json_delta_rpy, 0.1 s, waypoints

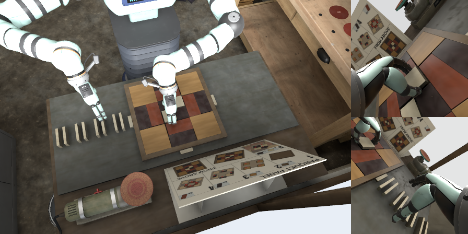R 488 -276 127, 0 0 -100, 98 18 0, 81, tips 13 -10 103, 20 90 104, 6 89 106. L 556 -29 48, -2 3 -100, -100 0 2, 45, tips 13 -9 105, 20 -66 105, 6 -66 105. Base. Camera 913 -139 861, -39 15 -91, 29 96 3

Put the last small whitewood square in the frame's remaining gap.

{"right": {"position": {"x": 0.2, "y": -1.0, "z": -0.3}, "thumb": {"thumb_x": 0.0, "thumb_y": -0.2, "thumb_z": 0.3}, "index": {"index_x": 0.0, "index_y": 0.0, "index_z": 0.2}, "middle": {"middle_x": 0.0, "middle_y": 0.2, "middle_z": 0.0}}, "left": {"position": {"x": -0.6, "y": 0.8, "z": -0.2}, "rotation": {"roll": -1.1, "pitch": -0.8, "yaw": -0.1}, "grip": 0.59, "thumb": {"thumb_x": -0.1, "thumb_y": 1.3, "thumb_z": -0.1}, "index": {"index_x": -0.1, "index_y": -1.1, "index_z": 0.1}, "middle": {"middle_x": 0.1, "middle_y": -2.1, "middle_z": 0.1}}, "base": {"forward": -0.1, "left": 0.1, "turn_left": 0.0}}
